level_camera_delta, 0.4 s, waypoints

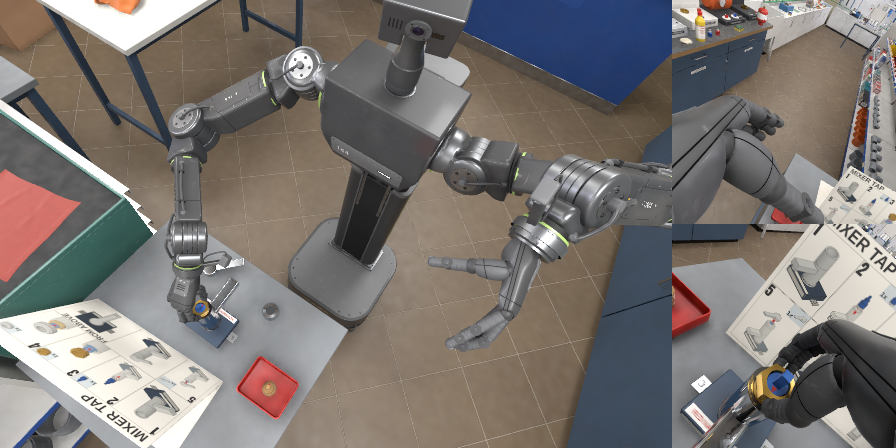R -230 893 234, 14 99 -5, -34 0 -94, 29, tips 11 18 104, 20 59 105, 5 60 105, -8 36 47, -18 35 43. L 181 420 127, -84 54 -4, -18 -21 96, 81, tips 13 10 103, 18 -89 104, 3 -89 105, -11 -90 102, -24 -88 86. Base. Camera 1049, 10 88 47, 99 -11 0

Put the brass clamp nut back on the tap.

R500501500500501500507t500496500i500503500m500503500r500500500l500500500 L500500500500500500500 B500500500
